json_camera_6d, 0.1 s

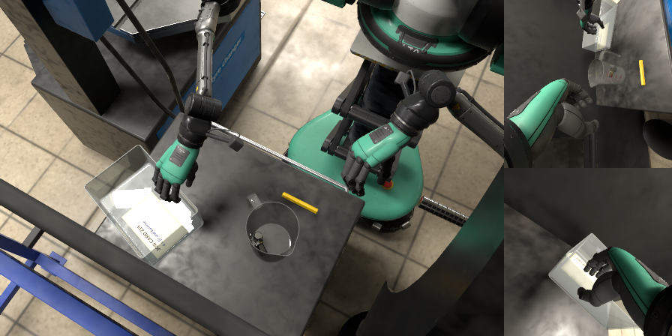R -166 53 1042, -9 53 84, -54 68 -49, 34, tips 15 23 124, 20 71 125, 4 71 125, -12 72 121, -28 74 109. L 233 26 871, 12 79 60, 99 -15 1, 36, tips 15 -21 124, 21 -72 125, 4 -72 126, -12 -72 121, -28 -74 109. Camera 1826, -3 -39 -92
{"right": {"position": [-0.166, 0.053, 1.042], "rotation": [0.835, 0.502, -0.227, -0.543, 0.683, -0.488], "gripper": 0.034, "thumb": [0.015, 0.023, 0.124], "index": [0.020, 0.071, 0.125], "middle": [0.004, 0.071, 0.125], "ring": [-0.012, 0.072, 0.121], "little": [-0.028, 0.074, 0.109]}, "left": {"position": [0.233, 0.026, 0.871], "rotation": [-0.099, -0.588, 0.803, 0.988, -0.152, 0.010], "gripper": 0.036, "thumb": [0.015, -0.021, 0.124], "index": [0.021, -0.072, 0.125], "middle": [0.004, -0.072, 0.126], "ring": [-0.012, -0.072, 0.121], "little": [-0.028, -0.074, 0.109]}}

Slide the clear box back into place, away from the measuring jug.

{"right": {"position": [-0.166, 0.043, 1.019], "rotation": [0.834, 0.502, -0.228, -0.544, 0.683, -0.487], "gripper": 0.033, "thumb": [0.016, 0.024, 0.124], "index": [0.020, 0.071, 0.125], "middle": [0.004, 0.071, 0.125], "ring": [-0.012, 0.072, 0.121], "little": [-0.028, 0.073, 0.109]}, "left": {"position": [0.233, 0.026, 0.871], "rotation": [-0.099, -0.588, 0.803, 0.988, -0.151, 0.010], "gripper": 0.036, "thumb": [0.016, -0.022, 0.124], "index": [0.021, -0.073, 0.126], "middle": [0.004, -0.072, 0.126], "ring": [-0.012, -0.072, 0.121], "little": [-0.028, -0.074, 0.109]}}
